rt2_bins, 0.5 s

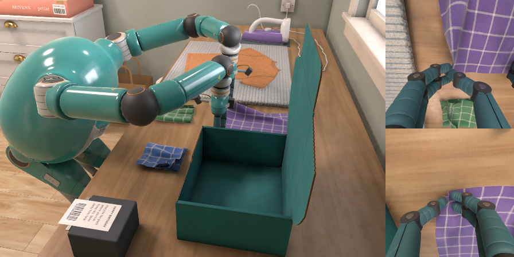R 583 -75 777, -1 2 -100, 0 100 2, 7, tips 0 -14 146, 12 10 147, -12 11 147. L 586 94 818, -1 -1 -100, 0 -100 1, 0, tips 0 3 145, 12 -5 146, -12 -4 146. Base. Camera 710 -1018 1382, -19 83 -53, 98 22 0

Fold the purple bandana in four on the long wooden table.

0 129 129 128 128 128 128 255 128 134 128 128 121 128 128 121 128 128 128 128 128 128 128 255 128 128 128 128 128 128 128 128 128 128 128 128
